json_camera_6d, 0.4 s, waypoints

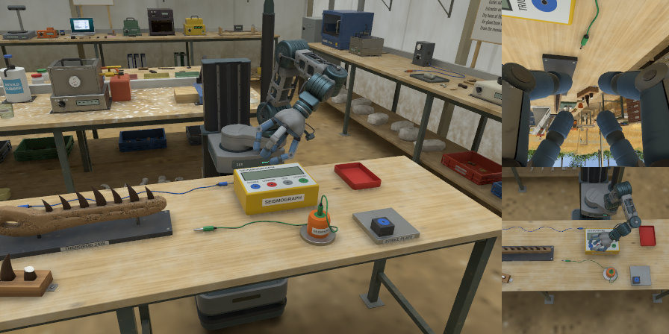R 47 -42 1138, -64 77 2, -12 -7 -99, 44, tips 0 -32 158, 31 0 157, 0 31 157, -32 0 157. Base. Camera 695, 1 -90 -44
{"arm": {"position": [0.047, -0.042, 1.138], "rotation": [0.761, 0.633, -0.140, -0.123, -0.071, -0.990], "gripper": 0.044, "thumb": [0.000, -0.032, 0.158], "index": [0.031, 0.000, 0.157], "middle": [0.000, 0.031, 0.157], "ring": [-0.032, 0.000, 0.157]}, "base": [0.000, 0.000, 0.000]}

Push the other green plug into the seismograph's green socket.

{"arm": {"position": [0.012, 0.005, 1.130], "rotation": [0.446, 0.523, -0.726, -0.539, -0.491, -0.684], "gripper": 0.045, "thumb": [0.000, -0.032, 0.158], "index": [0.032, 0.000, 0.157], "middle": [0.000, 0.032, 0.157], "ring": [-0.032, 0.000, 0.157]}, "base": [0.000, 0.000, 0.000]}
